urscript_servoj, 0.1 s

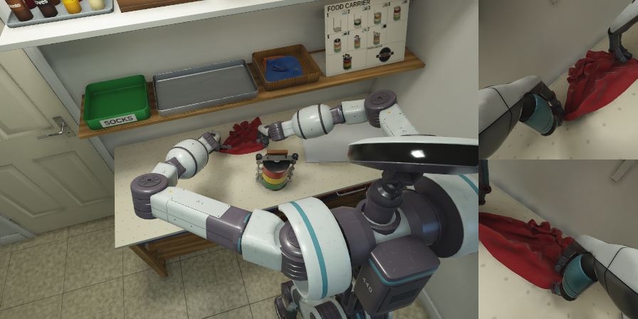R joints 96 18 -114 84 38 -55 92, 780 45 821, 2 0 -100, 100 4 2, 21, tips 21 37 153, 30 80 154, 6 78 154. L joints 93 54 -107 90 46 -29 51, 786 310 848, 8 -1 -100, -97 24 -8, 0, tips 21 -54 150, 31 -71 154, 6 -64 151. Torso joints 530. Base. Camera -142 396 2036, 57 -13 -81, -25 -97 -2
servoj([1.6701, 0.3210, -1.9938, 1.4687, 0.6675, -0.9595, 1.5980]) # right
rq_move(210) # right
set_thumb([0.021, 0.037, 0.153]) # right
set_index([0.030, 0.080, 0.154]) # right
set_middle([0.006, 0.078, 0.154]) # right
servoj([1.6154, 0.9436, -1.8612, 1.5672, 0.8004, -0.5108, 0.8970]) # left
rq_move(255) # left
set_thumb([0.021, -0.054, 0.150]) # left
set_index([0.031, -0.071, 0.154]) # left
set_middle([0.006, -0.064, 0.151]) # left
set_torso([0.530])
set_base([0.000, 0.000, 0.0000])

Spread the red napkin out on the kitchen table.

servoj([1.6661, 0.3192, -1.9937, 1.4630, 0.6658, -0.9570, 1.5974]) # right
rq_move(225) # right
set_thumb([0.022, 0.044, 0.151]) # right
set_index([0.030, 0.075, 0.153]) # right
set_middle([0.006, 0.076, 0.154]) # right
servoj([1.6156, 0.9423, -1.8618, 1.5649, 0.8026, -0.5098, 0.8953]) # left
set_thumb([0.024, -0.069, 0.144]) # left
set_index([0.030, -0.056, 0.148]) # left
set_middle([0.007, -0.064, 0.151]) # left
